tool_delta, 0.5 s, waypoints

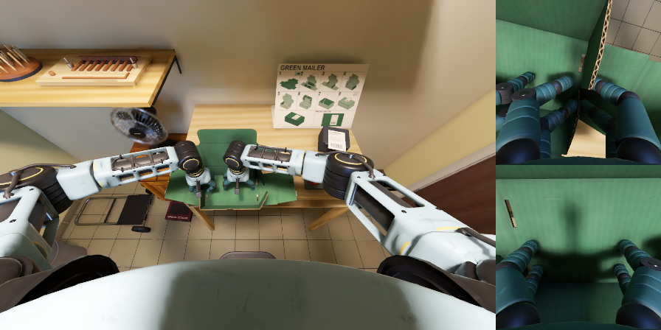R -37 647 307, 0 100 0, -100 0 -1, 100, tips 19 -58 131, 19 58 131, -19 58 131, -19 -58 131. L -175 615 280, 0 100 0, -98 0 -22, 14, tips 19 16 131, 19 -14 128, -19 -7 129, -19 7 129. Base. Head 0 58. Camera 1522, 0 85 53, 100 0 0

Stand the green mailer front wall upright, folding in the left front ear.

R501499510500500500498t500501501i500499501m500499501r500503501 L500500501500501500486t500479493i500514496m500509496r500490496 B500500500
